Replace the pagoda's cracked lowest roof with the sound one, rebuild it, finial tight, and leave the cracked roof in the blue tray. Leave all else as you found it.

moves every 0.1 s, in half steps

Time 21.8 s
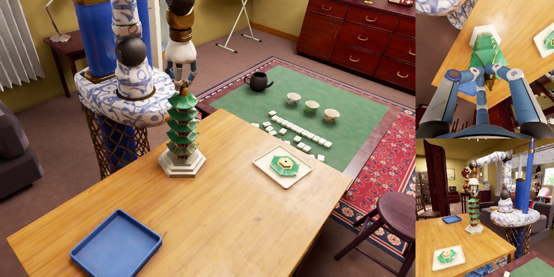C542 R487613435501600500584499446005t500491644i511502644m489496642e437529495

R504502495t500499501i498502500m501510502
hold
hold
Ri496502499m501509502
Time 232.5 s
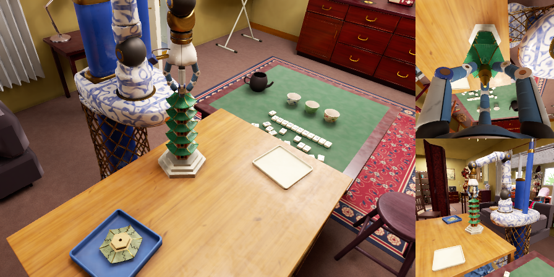C542 R488614433500600500484500599033t500476647i521512647m479512647e438529493

R500498500500444500500t500505500m505497500
R497498501500470500500t500505500i495497500m505497500
R498500499500486500500t500505500i495497500m505497500
Rt500501500i495497500m501500500
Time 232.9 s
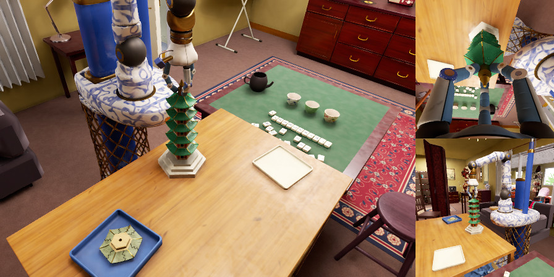C542 R488613433500600500457500590022t500481647i516510647m483509647e437529494

Rt500503498i496497497m505498497
Rt500506497i492495495m509495495
hold
R500498500500504500500
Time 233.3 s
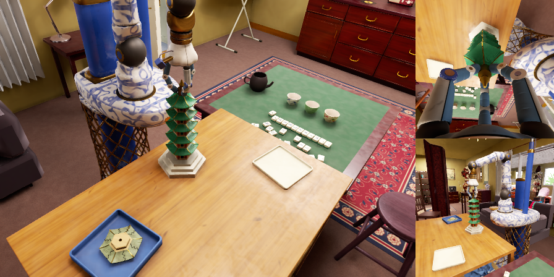C542 R488614433500600500457500590020t500482646i515509647m484509647e437529494

R500498500500520500500
R500498500500542500500
R500498500500570500500
R500498500500594500500
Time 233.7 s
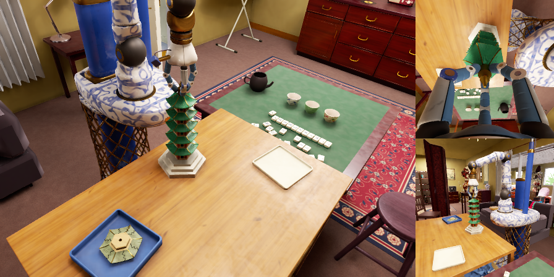C542 R488614433501600500484500599020t500482646i516509647m484510646e437529494

R500498500500606500500
R500498500500608500500t500507497i490496495m509493495
R500498500500608500500t500508497i489495495m510492495
R500500500500608500500t500508496i488495494
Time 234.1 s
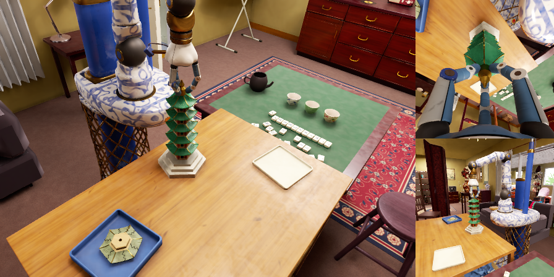C542 R488614433501600500557500582020t500482646i516509647m484509646e437529494

R500498500500610500500
R500498500502610501500
R500498500502610501500
R500498500500608500500
